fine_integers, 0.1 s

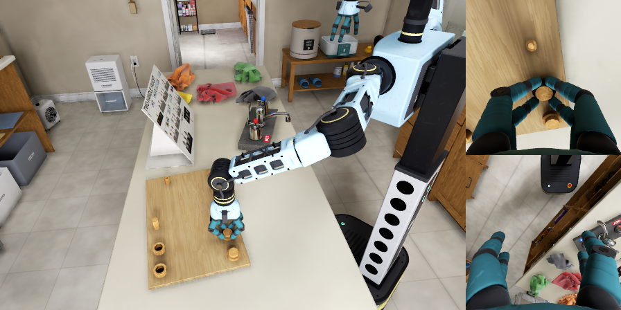R 361 -196 368, 0 0 -100, 0 100 0, 112, tips 19 -66 131, 19 66 131, -19 66 131, -19 -66 131. L 193 681 28, -1 0 -100, -71 -70 1, 4, tips 20 10 129, 19 -10 128, -19 -14 129, -19 16 130. Base. Camera -258 1073 767, 58 -55 -61, -71 -70 -4
36103,-19592,36848,-5,31413,67,11170,1858,-6587,13115,1857,6572,13120,-1857,6572,13120,-1857,-6572,13121,19304,68143,2806,28932,-12074,-108,383,1973,977,12870,1857,-1026,12842,-1857,-1430,12890,-1857,1619,13002,0,0,0

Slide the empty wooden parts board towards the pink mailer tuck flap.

36200,-19377,36855,-5,31431,10,11170,1858,-6583,13116,1857,6567,13122,-1857,6567,13122,-1857,-6567,13122,20758,70527,2322,28646,-12846,3,0,1810,67,12475,1857,465,12075,-1857,257,12127,-1857,-582,12043,8,5,-5
